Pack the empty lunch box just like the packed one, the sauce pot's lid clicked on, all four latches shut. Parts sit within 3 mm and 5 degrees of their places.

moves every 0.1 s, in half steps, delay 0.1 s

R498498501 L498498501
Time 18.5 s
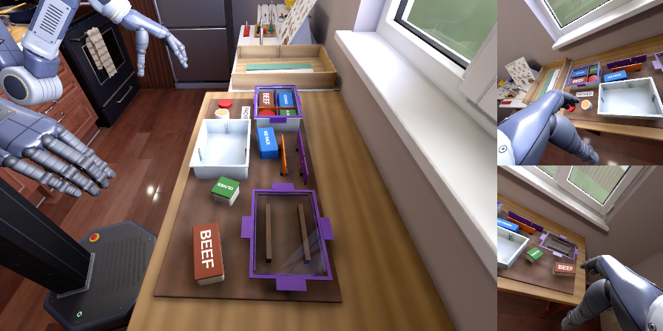C545 R432566317511599507596491474096t515488623i521606624m504606625r487607622l472604602e360582321 L441566412503599489414497449096t515512623i521394624m504394625r487393622l472396602e361567393

B503500497
B511500491
B522499482
B532498473
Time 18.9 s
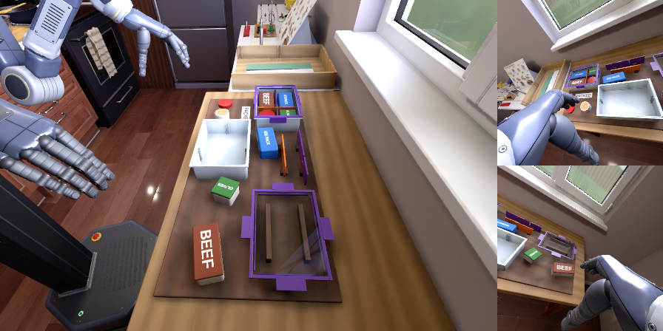C545 R434565315512599507595491472096t515488623i521606624m504606625r487607622l472604602e362582322 L444565410503599489413497450096t515512623i521394624m504394625r487393622l472396602e364567393

B540498466
B546497461
B550497458
B551497457
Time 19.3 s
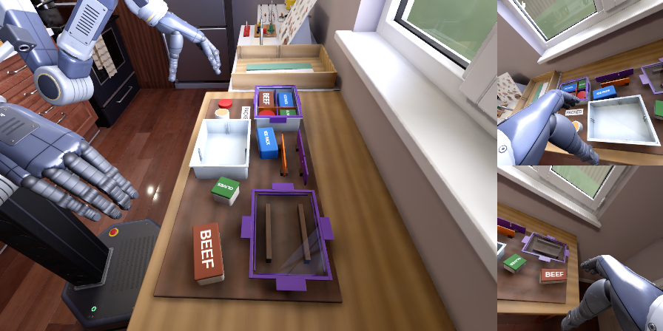C545 R447566307512599505592491461096t515488623i521606624m504606625r487607622l472604602e374582321 L468566401501599488408497460096t515512623i521394624m504394625r487393622l472396602e383567392

B550497458
B546496461
L494498500 B540497465
B533498471
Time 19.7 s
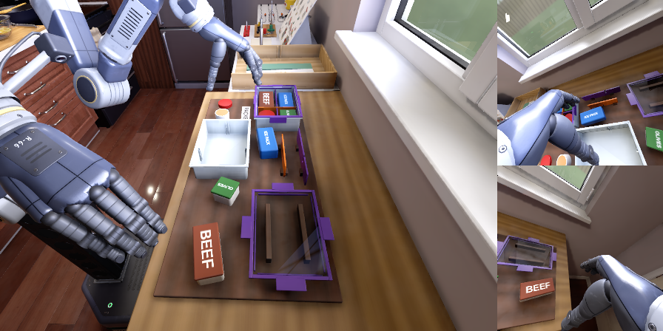C545 R461566296512599504586491450096t515488623i521606624m504606625r487607622l472604602e390582319 L493566386500599488404496472096t515512623i521394624m504394625r487393622l472396602e408567388

R492498501 B524499479
B514500488
hold
hold
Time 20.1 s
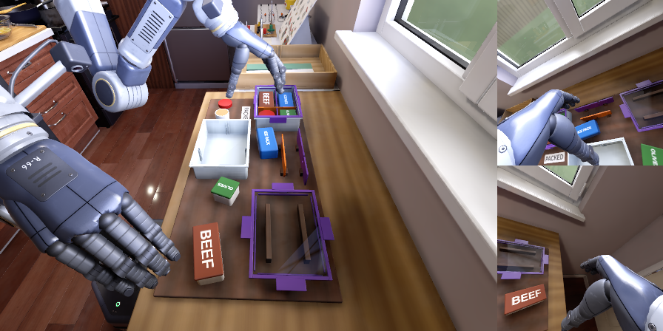C545 R466566290512599503583491445096t515488623i521606624m504606625r487607622l472604602e397582317 L503566378499599489403496478096t515512623i521394624m504394625r487393622l472396602e421567385

hold
hold
hold
hold
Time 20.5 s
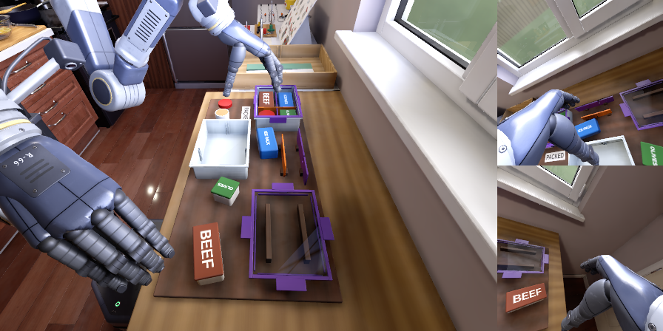C545 R464566291513599503583491445096t515488623i521606624m504606625r487607622l472604602e397582317 L501565379499599488403497477096t515512623i521394624m504394625r487393622l472396602e421567385

hold
R494498502i501500500m501500500r500484501l500495502
Ri502500500r500456492l502471507
Rm502500500r502438465l506442491
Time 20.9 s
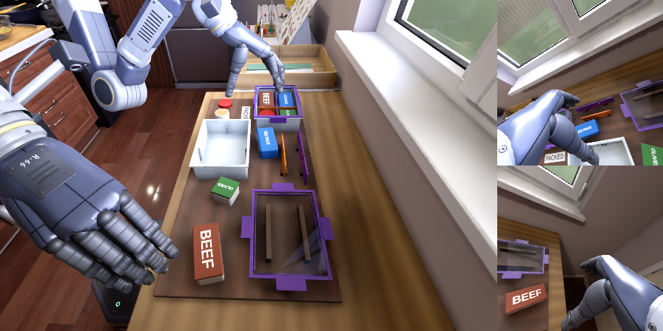C545 R465566291513599503583491445096t515488623i522605624m504606625r487597623l472601604e397582317 L502566379499599488403497477096t515512623i521394624m504394625r487393622l472396602e421567385

Ri502500500r503452448l507441463
Rr503477457l505466455
Rr501496479l501493468
Rl500501487
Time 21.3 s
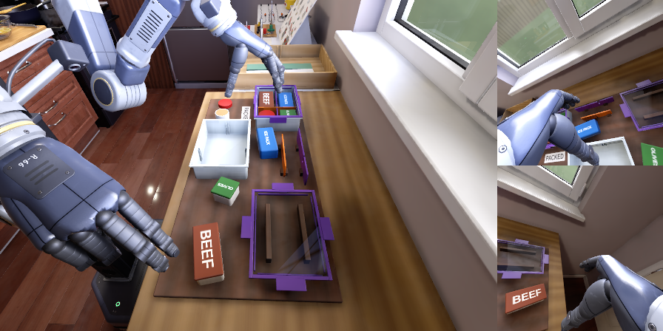C545 R465566291513599503583491445096t515488623i524605624m506606625r490540572l479538568e397582317 L502566379499599488403497477096t515512623i521394624m504394625r487393622l472396602e421567385

Rt500502501i500496501m500498500r500501496l500500494 L496498501
R501510508500492500500t500510501i500486501m500489500
R507524517499482503500t500511501i500486501m500488500
R512538523498474505500t500513501i500489500m500488500
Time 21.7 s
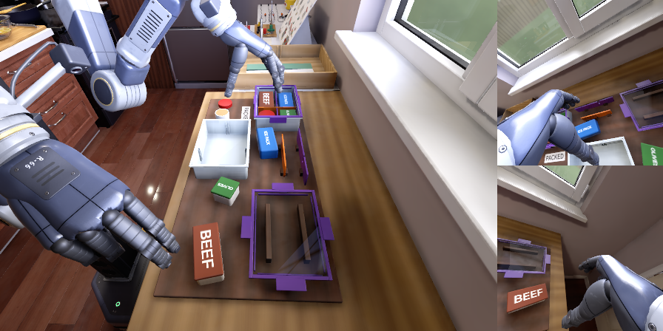C545 R466568292512599504586491449089t515494624i524596626m506600625r490540567l478539560e396582317 L502566379499599488403497477096t515512623i521394624m504394625r487393622l472396602e421567385

R517548527498468505500t500505500i500497500m500495500
R518552529498464505500t500505500i500497500m500495500
R519550531498464505500t500502500i500499500m500499500
R517550532497464503500t500514500i499494500m500493499r500500498l501501499
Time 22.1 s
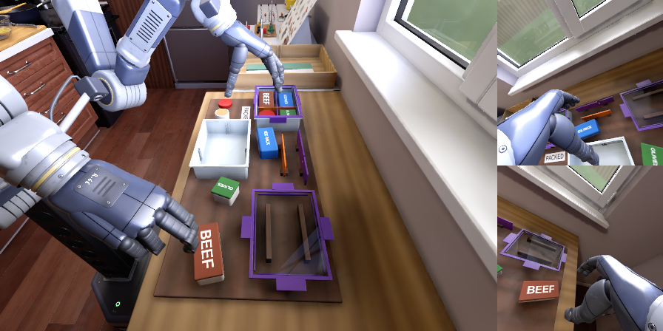C545 R470579298506600504596495472072t515503624i524589626m506591625r490540567l478539559e389582317 L502566379499599488403497477096t515512623i521394624m504394625r487393622l472396602e421567385

R517552532497464503500t500503500i500499500m500499500r500500499l501500500
R517552532495464504500t500516500i500493500m500492500r500500498l500500499
R519550531495466504500t500495500i500502500m500500501r500500501l500500501
R518554529497468503500t500495500
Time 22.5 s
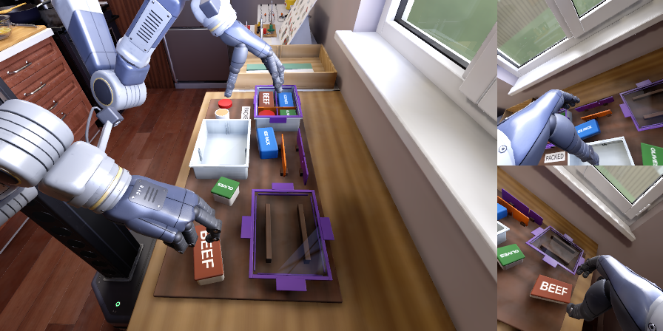C545 R474590304502600502600498500056t515514625i524584626m506586625r490540565l479539559e385582317 L502566379499599488403497477096t515512623i521394624m504394625r487393622l472396602e421567385

R516558528496470501500m500503500
R508552520496478501500
R502542510498488501500
R499526503
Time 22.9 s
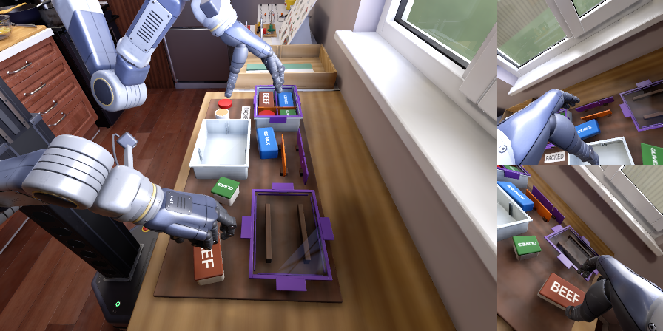C545 R477602309499600500598501520066t515506625i523587626m506588625r490540566l479539560e384582317 L502566379499599488403497477096t515512623i521394624m504394625r487393622l472396602e421567385

hold
hold
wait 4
R497498503
R495498504
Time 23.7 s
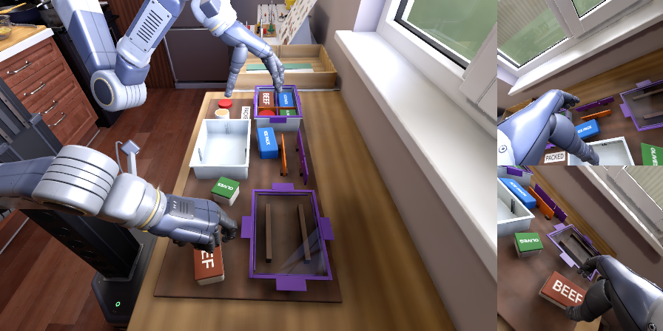C545 R477605309500600500598500520067t515506625i523587626m506588625r490540566l479539560e383582317 L502566379499599488403497477096t515512623i521394624m504394625r487393622l472396602e421567385

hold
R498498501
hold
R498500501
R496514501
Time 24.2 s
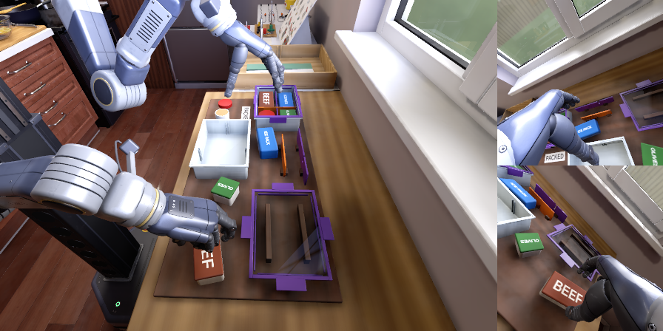C545 R477604309500600500598500520067t515506625i523587626m506588625r490540566l479539560e382582317 L502566379499599488403497477096t515512623i521394624m504394625r487393622l472396602e421567385

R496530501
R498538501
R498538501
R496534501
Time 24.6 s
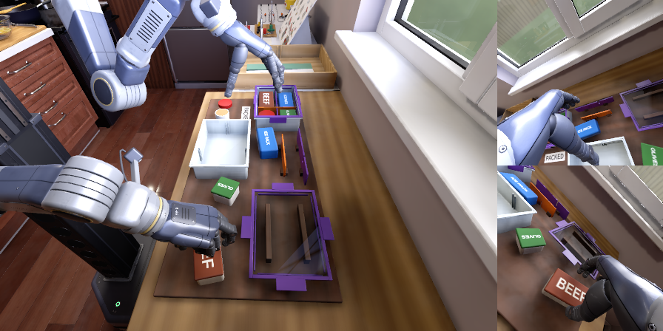C545 R477610309499600500598501520067t515506625i523587626m506588625r490540566l479539560e380581317 L502566379499599488403497477096t515512623i521394624m504394625r487393622l472396602e421567385

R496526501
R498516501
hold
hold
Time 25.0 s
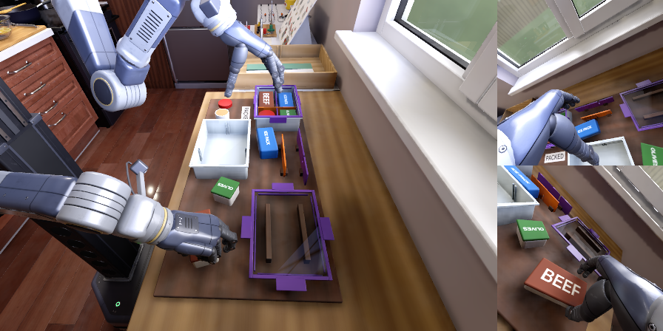C545 R476616309500600500598501520067t515505625i523587626m506588625r490540566l479539560e378581317 L502566379499599488403497477096t515512623i521394624m504394625r487393622l472396602e421567385

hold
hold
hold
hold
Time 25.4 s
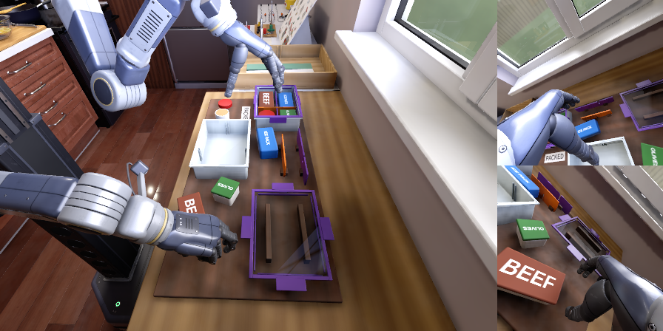C545 R476616309500600500598500520067t515505625i523587626m506588625r490540566l479539560e378581317 L502566379499599488403497477096t515512623i521394624m504394625r487393622l472396602e421567385

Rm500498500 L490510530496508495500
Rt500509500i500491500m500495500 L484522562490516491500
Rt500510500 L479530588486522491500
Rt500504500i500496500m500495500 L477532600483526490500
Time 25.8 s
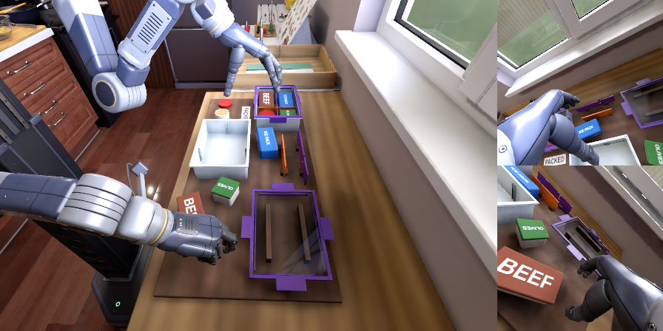C545 R476616309500600500598500520060t515509625i523583626m506585625r490540566l479539560e378581317 L500569387502599484401500486096t515512623i521394624m504394625r487393622l472396602e417573393

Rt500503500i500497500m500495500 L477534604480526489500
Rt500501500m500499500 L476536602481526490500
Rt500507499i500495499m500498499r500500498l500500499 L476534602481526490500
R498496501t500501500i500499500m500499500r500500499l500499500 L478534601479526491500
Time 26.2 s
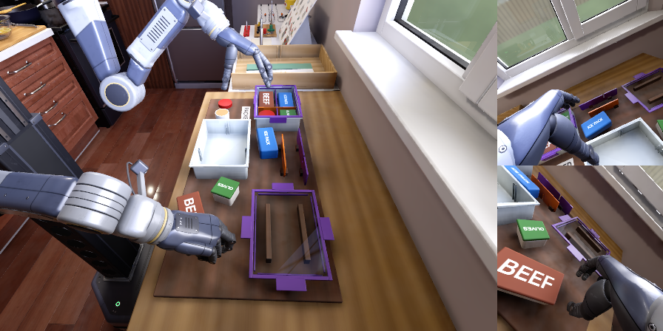C545 R476616309500600500598500520051t515514625i523579626m506580625r490540566l479539560e378581317 L496576407505596471400506503096t515512623i521394624m504394625r487393622l472396602e412578403

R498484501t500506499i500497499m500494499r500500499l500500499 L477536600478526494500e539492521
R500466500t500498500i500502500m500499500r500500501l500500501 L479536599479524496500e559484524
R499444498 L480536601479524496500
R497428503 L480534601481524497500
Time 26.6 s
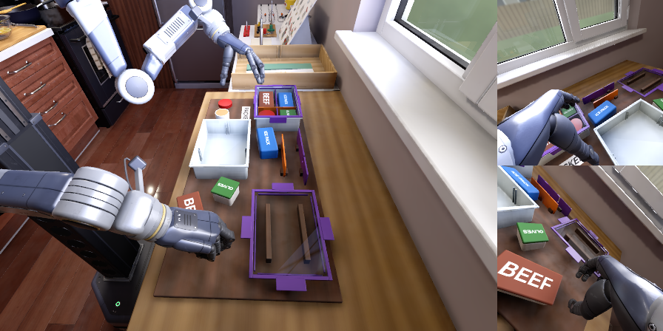C545 R477613309500600500598500520043t515518624i523576625m506577625r490540565l479539559e379581317 L491584429503589455403514520096t515512623i521394624m504394625r487393622l472396602e420576410

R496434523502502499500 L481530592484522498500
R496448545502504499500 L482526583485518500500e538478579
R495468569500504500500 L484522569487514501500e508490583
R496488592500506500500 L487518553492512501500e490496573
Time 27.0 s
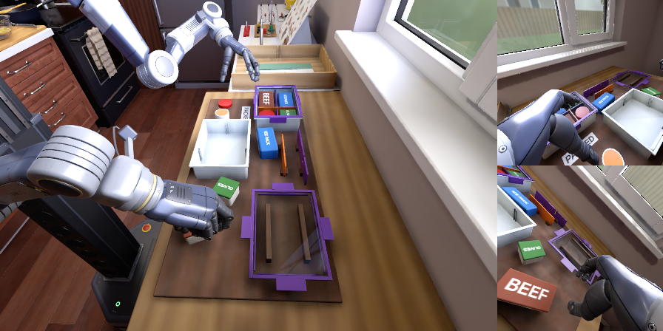C545 R476599314500600501598500519048t515515624i523578625m506579625r490540566l479539560e383582316 L488590449497582443408520534096t515512623i521394624m504394625r487393622l472396602e432571425

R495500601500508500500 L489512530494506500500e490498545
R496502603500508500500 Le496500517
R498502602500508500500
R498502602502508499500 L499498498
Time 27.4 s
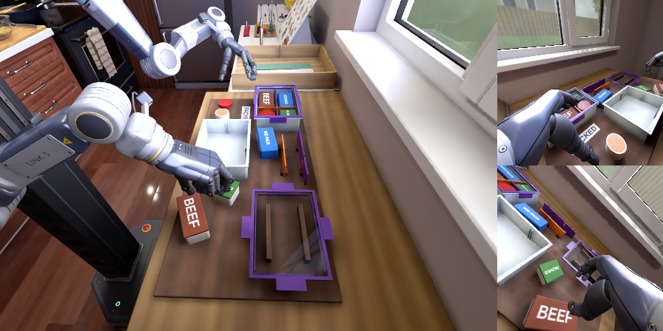C545 R476598336500600500599500513048t515515624i523578625m506579625r490540566l479539560e383582314 L485593457493579439410522538096t515512623i521394624m504394625r487393622l472396602e430571435

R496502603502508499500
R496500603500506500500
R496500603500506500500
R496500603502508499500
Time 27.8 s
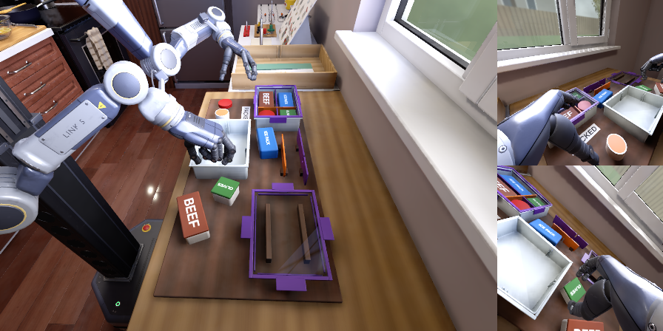C545 R476598360500600500600500508048t515515624i523578625m506579625r490540566l479539560e393582315 L486593456493579439410521538096t515512623i521394624m504394625r487393622l472396602e430571435

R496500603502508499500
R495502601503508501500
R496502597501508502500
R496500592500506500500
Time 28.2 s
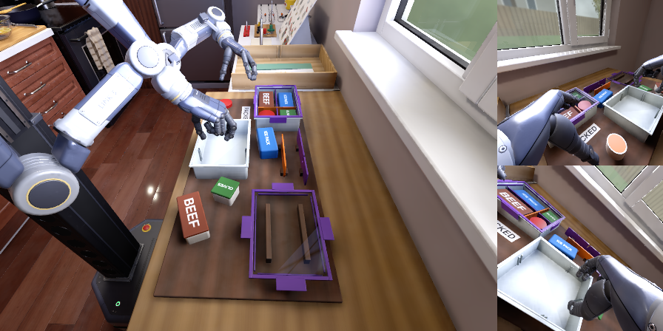C545 R475599383500600500600500502048t515515624i523578625m506579625r490540566l479539560e406580324 L486593457493579439410521538096t515512623i521394624m504394625r487393622l472396602e430571435

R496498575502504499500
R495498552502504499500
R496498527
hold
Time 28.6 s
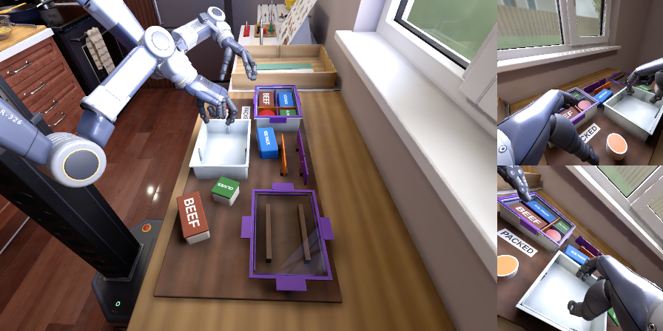C545 R474599401500600500600500497048t515515624i523578625m506579625r490540566l479539560e415576336 L486593457493579439410521537096t515512623i521394624m504394625r487393622l472396602e430571435

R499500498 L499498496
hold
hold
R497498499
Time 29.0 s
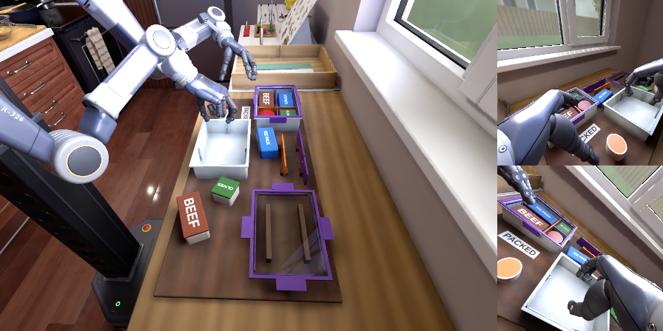C545 R474599401500600500600500497048t515515624i523578625m506579625r490540566l479539560e415576336 L486593456493579439410521538096t515512623i521394624m504394625r487393622l472396602e430571435

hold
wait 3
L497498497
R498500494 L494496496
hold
